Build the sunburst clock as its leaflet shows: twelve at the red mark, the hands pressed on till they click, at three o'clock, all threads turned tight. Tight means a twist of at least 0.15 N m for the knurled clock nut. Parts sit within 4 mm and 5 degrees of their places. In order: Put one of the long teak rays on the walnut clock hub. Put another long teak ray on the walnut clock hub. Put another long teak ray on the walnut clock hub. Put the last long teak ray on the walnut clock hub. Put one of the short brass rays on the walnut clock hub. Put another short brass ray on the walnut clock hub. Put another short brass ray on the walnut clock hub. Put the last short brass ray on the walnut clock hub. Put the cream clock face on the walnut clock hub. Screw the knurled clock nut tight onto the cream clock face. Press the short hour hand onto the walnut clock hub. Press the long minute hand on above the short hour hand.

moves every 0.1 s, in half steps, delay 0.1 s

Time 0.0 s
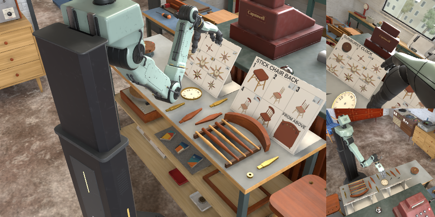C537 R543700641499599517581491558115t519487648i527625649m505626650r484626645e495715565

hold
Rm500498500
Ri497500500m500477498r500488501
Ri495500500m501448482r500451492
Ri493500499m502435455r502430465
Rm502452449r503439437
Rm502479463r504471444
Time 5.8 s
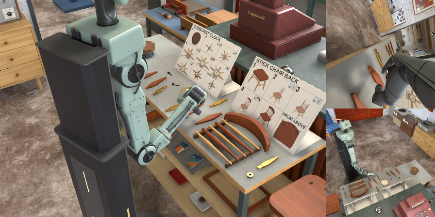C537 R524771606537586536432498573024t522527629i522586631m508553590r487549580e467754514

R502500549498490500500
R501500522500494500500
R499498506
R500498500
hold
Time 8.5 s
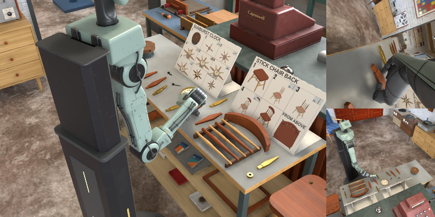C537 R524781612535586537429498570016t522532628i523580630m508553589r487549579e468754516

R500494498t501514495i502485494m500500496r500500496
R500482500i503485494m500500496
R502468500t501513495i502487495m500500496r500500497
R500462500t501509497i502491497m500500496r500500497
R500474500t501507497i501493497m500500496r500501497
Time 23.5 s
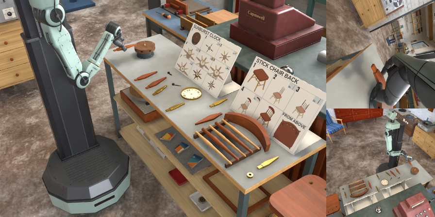C537 R424757756543586528447499585015t523532629i523579631m508554576r486552567e371753663

B492500500
hold
hold
hold
hold
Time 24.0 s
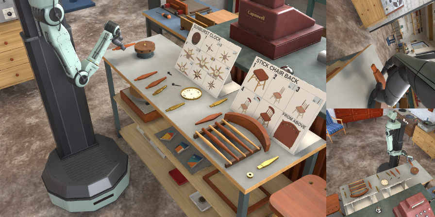C537 R423757758543586528447499585015t523532629i523579631m508554576r486552567e370753665

hold
R488500483500498500500
R480498465
R485498474502498500500
Rt499506497
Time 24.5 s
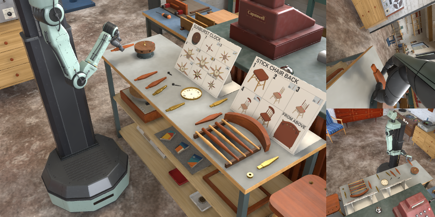C537 R420756753543586529446498584015t523532629i523579631m508554576r486552567e368753662

hold
hold
hold
hold
R533484526
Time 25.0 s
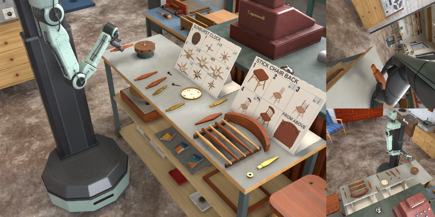C537 R420757753542586530446498584015t522532629i523579631m508554576r486552567e367753661

R569470552
R583466564t501508497i502491496
R583468564t501509496i502489495
R580468559500502498500t501511496i502488494
R580472557t500512495i502487493
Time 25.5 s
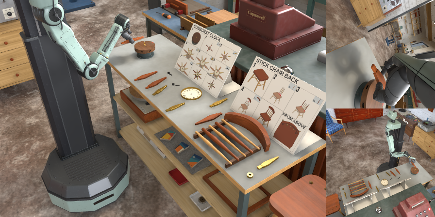C537 R439749768542586529446498584015t522532629i523579631m508554576r486552567e383748676

R584478558500500498500t501514495i503485493
R588482560t501515494
R588488558
R588492556502500496500
R587496552
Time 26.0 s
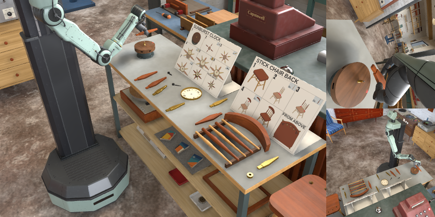C537 R465744786543586529446499584015t522532629i524579631m508554576r486552567e404732694

R587500550
R583506546500502496500
R578512539
R573518531
R566522522
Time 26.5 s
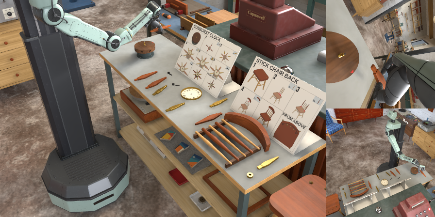C537 R487746798544585528446500584015t522532629i524579631m508554576r486552567e419715704

R559524515502500496500
R537518508
R516510504
R504504500
Rt501510496i501489495
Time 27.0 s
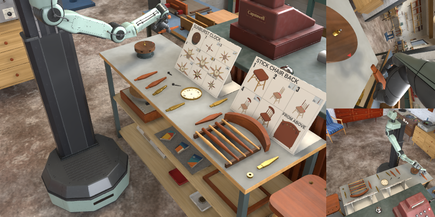C537 R496750800545584529446500584015t522532629i524579631m508554576r486552567e424707706

Rt501506497i501493497m500500499
R500500500
Ri501493497
hold
hold
